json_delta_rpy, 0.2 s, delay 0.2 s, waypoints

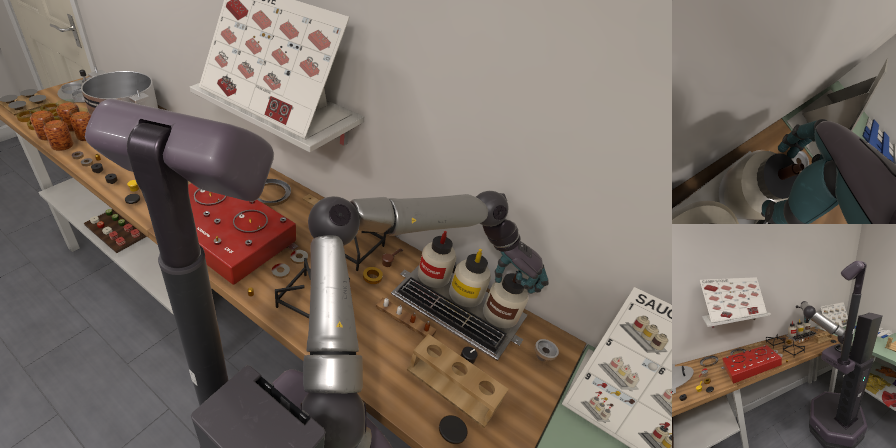R 629 -103 134, 0 0 -100, 37 -93 0, 61, tips 15 9 124, 24 84 126, 7 85 125, -10 40 66, -22 40 59. Base. Camera -252 -216 942, 61 46 -65, 64 -77 5

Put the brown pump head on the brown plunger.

{"arm": {"position": {"x": 0.0, "y": 0.1, "z": 20.9}, "rotation": {"roll": 0.1, "pitch": 0.2, "yaw": -0.7}, "grip": 0.64, "thumb": {"thumb_x": 0.1, "thumb_y": -0.3, "thumb_z": 0.0}, "index": {"index_x": -0.1, "index_y": -0.2, "index_z": 0.0}, "middle": {"middle_x": 0.0, "middle_y": 1.1, "middle_z": 0.0}, "ring": {"ring_x": 0.0, "ring_y": -0.4, "ring_z": -0.3}, "little": {"little_x": 1.0, "little_y": -1.0, "little_z": 1.0}}, "base": {"forward": 0.0, "left": -0.6, "turn_left": 0.0}}
